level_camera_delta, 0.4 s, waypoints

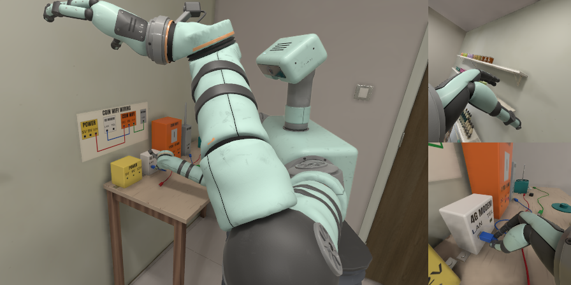R -262 586 1193, -62 71 34, 47 -1 88, 1, tips 12 29 105, 13 49 106, 6 36 62. L -201 -24 423, -79 19 58, 61 38 70, 81, tips 13 10 103, 18 -89 104, 3 -89 105. Base. Camera 641, 2 33 94, 100 -7 0

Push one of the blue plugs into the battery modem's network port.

R494500501500500500499t502511497i502489496m500500496 L500500500 B500500500
